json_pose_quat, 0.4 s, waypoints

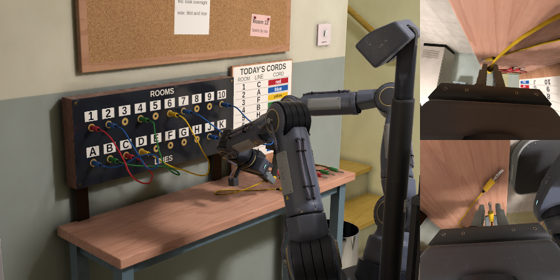R 468 -163 64, 1 26 -97, -100 4 0, 25. L 470 -120 58, -4 -76 -65, 100 -4 -1, 12. Base. Camera -695 1277 630, 70 -68 -24, -70 -72 0
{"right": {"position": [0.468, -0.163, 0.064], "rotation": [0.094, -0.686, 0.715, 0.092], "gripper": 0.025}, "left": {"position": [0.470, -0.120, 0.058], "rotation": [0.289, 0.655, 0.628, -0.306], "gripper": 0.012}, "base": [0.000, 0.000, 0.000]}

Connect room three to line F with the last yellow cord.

{"right": {"position": [0.465, -0.177, 0.080], "rotation": [0.097, -0.656, 0.744, 0.085]}, "left": {"gripper": 0.000}}
